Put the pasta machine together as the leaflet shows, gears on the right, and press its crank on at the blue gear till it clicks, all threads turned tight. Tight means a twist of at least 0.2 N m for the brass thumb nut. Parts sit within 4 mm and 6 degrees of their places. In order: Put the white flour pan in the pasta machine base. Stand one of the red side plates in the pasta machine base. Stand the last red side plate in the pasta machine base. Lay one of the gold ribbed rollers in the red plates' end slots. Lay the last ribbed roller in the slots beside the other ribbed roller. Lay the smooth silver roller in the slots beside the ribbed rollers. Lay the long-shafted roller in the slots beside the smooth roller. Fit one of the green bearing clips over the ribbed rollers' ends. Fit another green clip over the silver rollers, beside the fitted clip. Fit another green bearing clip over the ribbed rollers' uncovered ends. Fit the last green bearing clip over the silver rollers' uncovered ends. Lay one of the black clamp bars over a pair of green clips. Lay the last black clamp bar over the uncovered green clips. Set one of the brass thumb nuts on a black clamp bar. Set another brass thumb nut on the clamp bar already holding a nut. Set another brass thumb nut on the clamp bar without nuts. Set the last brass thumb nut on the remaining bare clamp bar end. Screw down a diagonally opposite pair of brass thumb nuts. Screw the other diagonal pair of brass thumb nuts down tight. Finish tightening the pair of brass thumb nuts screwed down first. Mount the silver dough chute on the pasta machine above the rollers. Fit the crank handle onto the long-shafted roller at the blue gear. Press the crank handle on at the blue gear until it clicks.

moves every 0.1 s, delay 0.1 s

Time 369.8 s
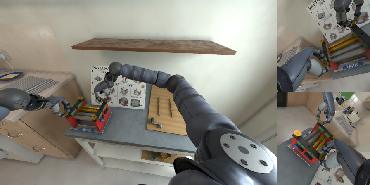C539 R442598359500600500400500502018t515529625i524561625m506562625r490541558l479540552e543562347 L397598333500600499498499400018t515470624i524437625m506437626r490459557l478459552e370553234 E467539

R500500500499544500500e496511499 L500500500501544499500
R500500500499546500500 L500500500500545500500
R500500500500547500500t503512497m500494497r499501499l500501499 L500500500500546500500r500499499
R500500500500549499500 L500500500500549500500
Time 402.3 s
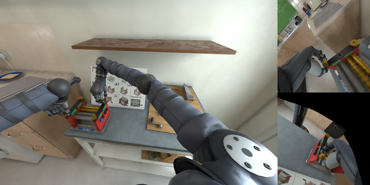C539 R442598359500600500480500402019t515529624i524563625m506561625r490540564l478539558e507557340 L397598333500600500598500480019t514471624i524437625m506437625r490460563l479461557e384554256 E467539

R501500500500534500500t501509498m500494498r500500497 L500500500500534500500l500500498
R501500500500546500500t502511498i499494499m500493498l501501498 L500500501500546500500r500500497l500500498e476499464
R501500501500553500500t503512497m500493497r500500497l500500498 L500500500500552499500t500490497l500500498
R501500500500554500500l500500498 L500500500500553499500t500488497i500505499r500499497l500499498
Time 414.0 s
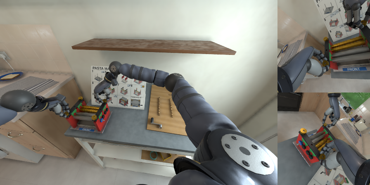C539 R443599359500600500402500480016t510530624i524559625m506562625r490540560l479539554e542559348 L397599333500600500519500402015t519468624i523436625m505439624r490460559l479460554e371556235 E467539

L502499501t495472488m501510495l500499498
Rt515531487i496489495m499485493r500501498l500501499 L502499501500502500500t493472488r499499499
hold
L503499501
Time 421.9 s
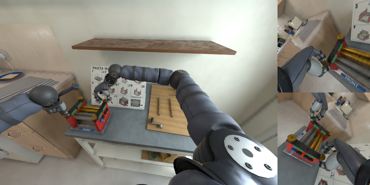C539 R442599359500600500401500514032t515523624i524570625m506570625r490540566l479539560e545556348 L397599333500600500578500437015t522469624i523437625m505440624r490458556l478459551e377556246 E467539

hold
L501499500
Lt488473488
L501499500500502500500
R500499500 L501499500500506500500t487473488
L500499499500509500500
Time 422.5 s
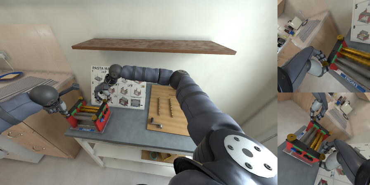C539 R443599359500600500401500514032t515523624i524570625m506570625r490540566l479539560e546556348 L398599333500600500577500436015t518469624i523439625m505438625r490457556l478458551e377556246 E467539

L499499498500507500500i499512496m501515494
hold
Lt497475490
hold
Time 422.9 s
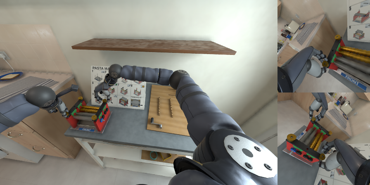C539 R443599359500600500401500514032t515523624i524570625m506570625r490540566l479539560e546556348 L397599333500600500572500430015t508468623i525439625m506438625r490457556l478458551e376556245 E467539

Lt501475490i496513495m499514493
hold
L500500500500499500500t501487496i498506498m500507497
L500500500500496500500t499500500i501500500m501500500
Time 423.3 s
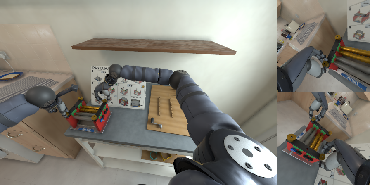C539 R442599359500600500401500514032t515523624i524570625m506570625r490540566l479539560e545556348 L397599333500600500572500431015t508469623i525439625m506438625r490457556l478458551e376556245 E467539

L500500500500493500500t500501500i501499500m501498500
L500500500500490500500t500502500i500497500m500497500
L500500500500483500500t500503500i500496500m500497500e508497513
L500500500500475500500t502505500i500493500m500495500r500501502l500501501
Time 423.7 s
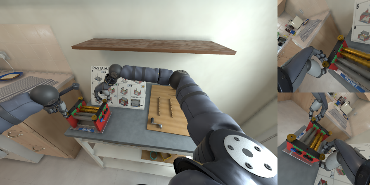C539 R442599359500600500401500514032t515523624i524570625m506570625r490540566l479539560e545556348 L397599333500600500581500441021t508471623i526437625m507435625r490457556l478458551e377556247 E467539

L500499500499472500500t504504501i499495500r500503503l501503503
L501500500499474500500t505502501r500502506l501502505
L501500499500482500500t505495501i498505500m500505500r500501508l501501507
L500500499500492500500i499505500
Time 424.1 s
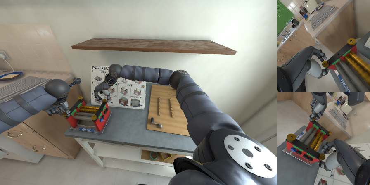C539 R442599359500600500401500514032t515523624i524570625m506570625r490540566l479539560e545556348 L397599333500600500597500476030t513475624i525431625m507431625r490460561l479461555e383556255 E467539

Lt501495500i499505500m500505500l500500503
Lt500495500i500505500m500501500
Lt500499500i500501500m500501500
Lt501488496i499505498m499507497r500500499l500500499
Lt502477492i498510496m499512495r500500497l501500497
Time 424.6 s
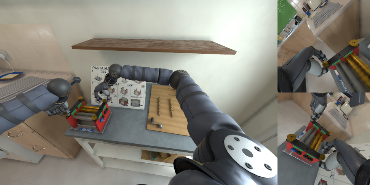C539 R442599359500600500401500514032t515523624i524570625m506570625r490540566l479539560e545556348 L397598333500600500598500479020t515471625i524436626m507435626r490460566l479461559e384556257 E467539

Lt503470488i498515495m499516493
L500499500500507500500i498514495r500500497l501499497
L500499500500520500500t503471488r500500497e488496485
L500499500500529500500i497514495m499516493l500500498
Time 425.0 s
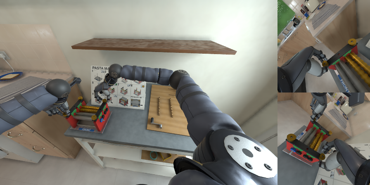C539 R442599359500600500401500514032t515523624i524570625m506570625r490540566l479539560e545556348 L397599333500600500596500471016t516468624i524438625m506437625r491460562l479461556e383556256 E467539

L500499500500532500500m499515494r500500497l500500498
L500500500501525500500
L501499500501512500500t495471488m501511495r499499497l500499498
hold
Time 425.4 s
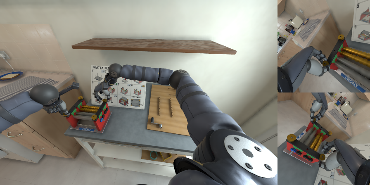C539 R443598359500600500401500514032t515523624i524570625m506570625r490540566l479539560e546555348 L397598333500600500578500437015t523468624i523437625m505440625r491460559l479460553e377555247 E467539

L501499501500501500500t492471488i498516494l500499498
Lt491471487r500499499
hold
L501500501500508500500t489471487r500499499l500499499
L501500501500521500500e492499486
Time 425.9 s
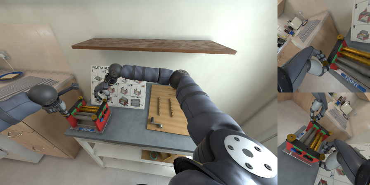C539 R443598359500600500401500514032t515523624i524570625m506570625r490540566l479539560e545555348 L397598333500600500576500435015t522468624i523437625m506440625r490458557l478459551e376555246 E467539

L501500500500530499500
L500500499500532500500t488472488i499514495m500513494r500499500
L499500499500526500500
L496499498500512500500t488475488i499509497m499516492
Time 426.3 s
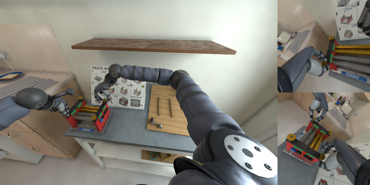C539 R442599359500600500401500514032t515523624i524570625m506570625r490540566l479539560e545556347 L398599333500600500548500412012t520466623i523441624m507436626r490458556l478458551e373556239 E467539

Li499503499m499518492
hold
L494499498
L494499498500500500500t487475488i500503499
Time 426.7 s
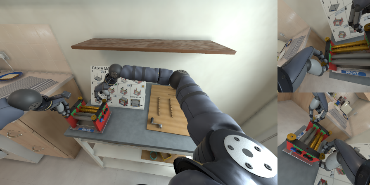C539 R442599359500600500401500514032t515523624i524570625m506570625r490540566l479539560e545556347 L398599333500600500538500407010t520465623i523445623m507436626r490457556l478458550e372557238 E467539

hold
R497500498
Li499502499
hold
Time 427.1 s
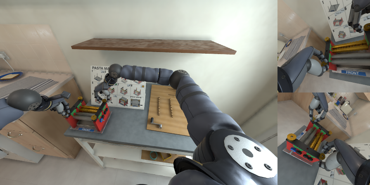C539 R442599359500600500401500514032t515523624i524570625m506570625r490540566l479539560e545556348 L398598333500600500537500407012t517466623i524444623m508435626r490457556l478458550e372557237 E467539

hold
L494500499500496500500t494486495i500502500m499511496
L494500499500493500500t500499500i500501500m500501500
L494500498499489500500t500501500i500499500m500499500e502494505
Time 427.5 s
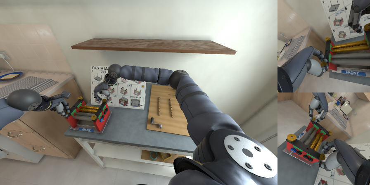C539 R442599359500600500401500514032t515523624i524570625m506570625r490540566l479539560e545556348 L398598333500600501540501408013t516467624i524444624m507435626r490457556l478458550e372557238 E467539

L495500498499484500500t500502500i500497500m500498500
L495501499499473500500t499503500i500496500m500497500
L495501499499462501500t499506500i500492501m500495499r500501502l500501501
L497500499500457501500t499507500i500492501m499498499l500501503
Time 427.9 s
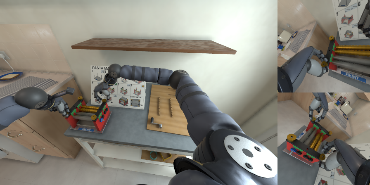C539 R442598359500600500401500514032t515523624i524570625m506570625r490540566l479539560e545555348 L398598333501600500560500420020t516470624i524439624m508432627r490457556l478458550e374555242 E467539

L499500499500458501500t499505500i499491501r500502506l501502506
L501500500500465500500t499502500i499495500r500501504l500501504e519497527
L502500500500474501500t500495500i499504500m500505499r500501507l501501506
L501499500499486501500i500504500m500506499
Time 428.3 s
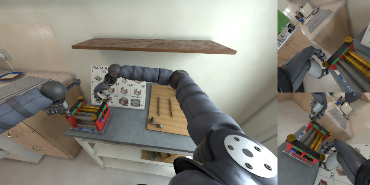C539 R442599359500600500401500514032t515523624i524570625m506570625r490540566l479539560e545556348 L397599333501600500595500467032t515477624i524430625m507430626r490459561l478460556e382555254 E467539

Li500504500m500506499
L499500499500499500500t500497500i500504500m500505500
Lt500497500m500499500
Lt499502500i500504500
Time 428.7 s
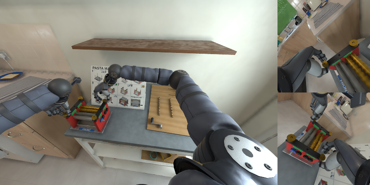C539 R442599359500600500401500514032t515523624i524570625m506570625r490540566l479539560e545556348 L397599333500600500598500480021t516471624i523435625m507435625r490460566l479461560e384555257 E467539

Lt500496499i500502500m499504499
Lt501485495i499507497m499510497r500500497l500500498
L500500500500503500500t501483495i499508497
L500499500500514500500t501481494i499508497m500509496r500500497l501500497
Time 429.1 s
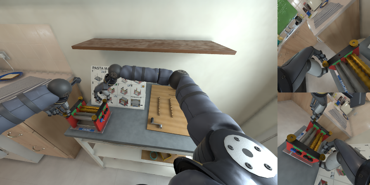C539 R442599359500600500401500514032t515523624i524570625m506570625r490540566l479539560e545556348 L397599333500600500598500480018t515470624i524437625m506436625r490460565l479461559e384555257 E467539

L500499500500525500500t501480493i499509497m500510496r500500497
L500499499500531500500t501480493m500511496r500500497l501500497
L500499500500530499500t500477492i498511497m500512496r500500497
L500499500500519499500t497474490i497513496m500512495r500500497l500500498
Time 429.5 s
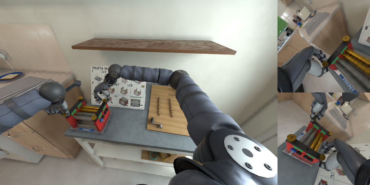C539 R442599359500600500401500514032t515523624i524570625m506570625r490540566l479539560e545556348 L397599333500600500587500450016t519469624i524437625m506438625r490460561l479461556e379555250 E467539

L501499500501507500500t495472489i497515495r500499497l500500498
Lt493473488l500500498
Lt492473488r499499498l500499498
Lt491473488
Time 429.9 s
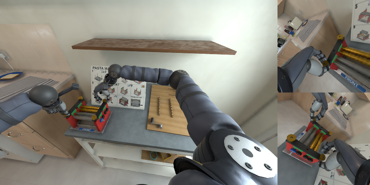C539 R442599359500600500401500514032t515523624i524570625m506570625r490540566l479539560e545556348 L397599333500600500577500437015t523468624i523437625m506439625r491459558l479461553e377556246 E467539

hold
R501500501 Lt490474488r500499499l500499499
R502500501
Lt489474488r500498499l500499499
hold
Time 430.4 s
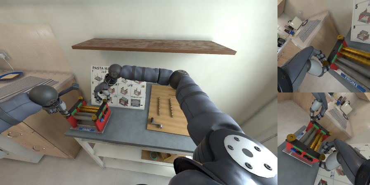C539 R443599359500600500401500514032t515523624i524570625m506570625r490540566l479539560e545556348 L397599333500600500578500437015t522468623i523437625m506439625r490458556l478459551e377556246 E467539

Lt488473489i499515495
hold
L500500500500503500500
L500500500500507500500t487473488
L500500499500508500500i498513495m500513494
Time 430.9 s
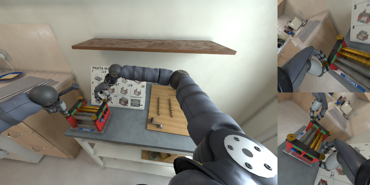C539 R442599359500600500401500514032t515523624i524570625m506570625r490540566l479539560e545556348 L397599333500600500576500435015t520468624i524439625m506438625r490457556l478458551e377556246 E467539

L499500499i498510496
hold
hold
Lt487474488m500515493
L499500499499504500500
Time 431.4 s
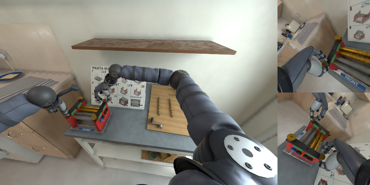C539 R442599359500600500401500514032t515523624i524570625m506570625r490540566l479539560e545556348 L397599333500600500573500431015t519468624i524439624m506437625r490457556l478458551e376556245 E467539

L499500499500508500500e497496495
L499500499500508500500
hold
L501499500500502499500t503477492i498512496
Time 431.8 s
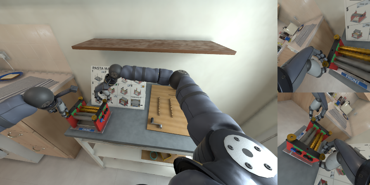C539 R442599359500600500401500514032t515523624i524570625m506570625r490540566l479539560e545556348 L397599333499600500568500426014t505467622i524438625m507438625r490457556l478458551e375555244 E467539

Lt517486496i497512496m498512494
Lt514497500
Lt514494499i497512496m499512494
L504499498t514493499i497514496m499513495
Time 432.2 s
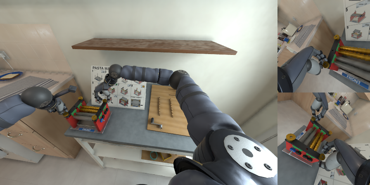C539 R443599359500600500401500514032t515523624i524570625m506570625r490540566l479539560e546556347 L397599333500600500566500425000t503447615i524441624m506442624r490457556l478458551e375555243 E467539

R502498498 Lt513492498i497515495m499513494
R503498498 Lt513491498i497516495m499514494
Lt514490497i497516494m500515493
Lt514489496i497517494
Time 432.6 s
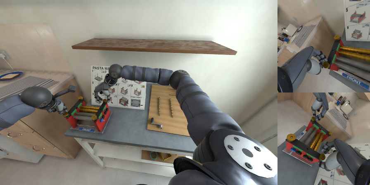C539 R443599359500600500401500514032t515523624i524570625m506570625r490540566l479539560e546556347 L397599333500600500567500425000t503448616i523441625m506443625r490457556l478458551e375555243 E467539

Lm499516492
R501498499t500501500i500499500m500499500 Lt513488495m498515492
R501493499t500504500i500498500 L506501498500498500500t511496499i498512495m497510494r500501502l500501501
R502487499t500501500i500499500 L507501499500496500500t507512504i499500498m498499498r500502506l501501503
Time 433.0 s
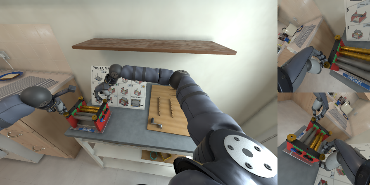C539 R443599359500600500401500514032t515523624i524570625m506570625r490540566l479539560e546556347 L396598333500600500567500426000t505448617i524441626m509443625r490457556l478458551e375555243 E467539

R502484497500498501500 L507501498499496499500t505525507i500491500m499489500l501502507
R503484494499496502500 L506500498499498499500t505528508i500489500m500489500r500501507l500501504
R504486486498491504500 L507495499500502499500t507532508i500490500r500501505
R504490477497486505500 L506491501500506500500t512528505i500496500r500501503l500500502
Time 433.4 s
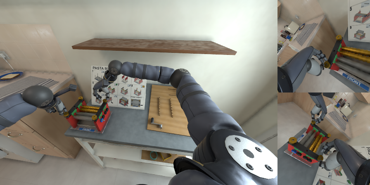C539 R443592357498600499400498510030t515524624i524569625m506569625r490540566l479539560e547554348 L397597333500600500570500429017t506464621i524432625m506433625r490459564l478460556e375555244 E467539

R501497465497481505500 L501488503501503501500t511513502m500499500
R498501453497476504500 L500488506502497501500t504499500i500501500r500500501
R495506451499476500500e490507500 L501491513503490502500t499493500l501500501
R492509457502478498500e481502501 L503493522505484504500t497493499l501500501
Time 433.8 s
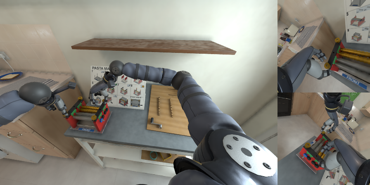C539 R443591343493600494402492484030t515524624i524569625m506569625r490540566l479539560e548557347 L397593334499600501569502427038t518483625i524430625m506431625r490460566l478461558e375553244 E467539

R491507468504482497500 L505496533505478504500t498496500
R491504479504486496500 L506498541503472503500
R492503489503491497500 L506498542502472500500t500499500e548494549
R496507494502495498500 L506501537501474498500
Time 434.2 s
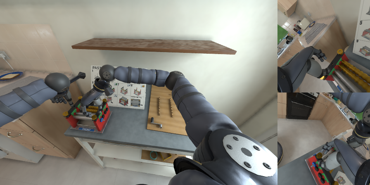C539 R440593328498600498410498457030t515524624i524569625m506569625r490540566l479539560e539557348 L399591348493600506588509453030t515476625i524431625m506431625r490460566l479461559e388552261 E467539

R499508497 L505501530499477497500
R500509499 L504503523498481496500
R500510500 L503504519498485496500
R500507500 L502506513498490497500
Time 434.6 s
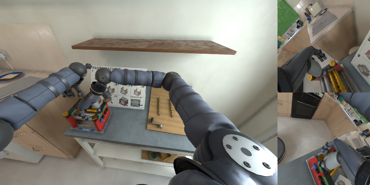C539 R438596327500600500412500453030t515524624i524569625m506569625r490540566l479539560e536558347 L401592361497600502599504486030t515476624i524431625m506431625r490460566l479461559e410551277 E467539

L501509508499493498500
R499500499500499500500 L500512503500496499500
R499500499500498500500t500502500i500497500m500499500 L500513501500497500500t500498500i500502500m500502500
Rt500504500i500495500m500496500 L499510500500499500500t500495500i500504500m500505500
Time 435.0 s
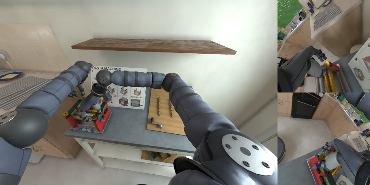C539 R438598327500600500412500452030t515524624i524569625m506569625r490540566l479539560e536559347 L402597365500600500600500498030t515475624i524431625m506431625r490460566l479461559e427552284 E467539

R500499500500501500500t500504500i500495500 L500504500500501500500i500504500m500505500
Rt500504500i500495500m500496500 Lt500495500i500504500m500505500
Rt500499500i500495500m500496501 Lt500501500i500505500m500505500
Ri500494500m500496501 Li500505500m500500499
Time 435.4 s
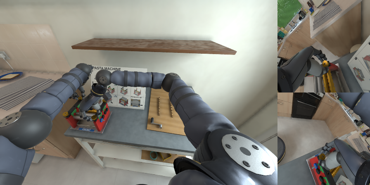C539 R438598327500600500412500452022t515527624i524563626m506565625r490540566l479539560e536559347 L402598365500600500600500498021t515471625i524435625m506436626r490460566l479461559e426552283 E467539

Rt500502500i500498500m500501500 Lt500496499i500501500m500502499r500500499
Rt500508499i499498499m500499499r500500499l500500499 L501500500500501500500t501490498i499502499m500503498r500500497l500500499
Rt501513497i499497498m500497498r500500497l500500497 L501500500t501492498m500503499l500500497
R500501501t501509498m500497499l501500497 Li499504499m500504499r500500497
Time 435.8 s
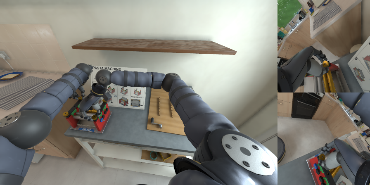C539 R438598327500600500412500452021t515527625i524561626m506564625r490540566l479539559e536559347 L402598365500600500600500497019t515471624i524436626m506437625r490460565l479461559e426552283 E467539

Rr500500497l501501497 Lt501493499r500500497l501500498
R499501501t500507498i499495499r500500497l501501497 Lr500500497l501499498
Rt500508498 Lt500492498r500500497l501499498
Rt500509497i499494498m500496498r499500497l500500498 Lr500500497l500500498
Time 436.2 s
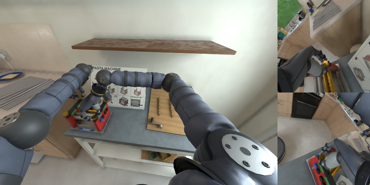C539 R438598327500600500412500452019t516529624i524562626m507564625r491540561l479540555e536559348 L402598365500600500600500497019t515471625i524436626m507437625r490460561l479460555e425552283 E467539

Rt500510497l500500498 Li499504498m499504498l500500498
R500501501500503500500t500511497r500501497 L500500500500502500500t501492498m499505498r500499498l500500498
R500501501500512500500l500501498 L500500501500512500500r500499498l500499498
R500500501500523500500 L499500500500523500500t501491498i500505499
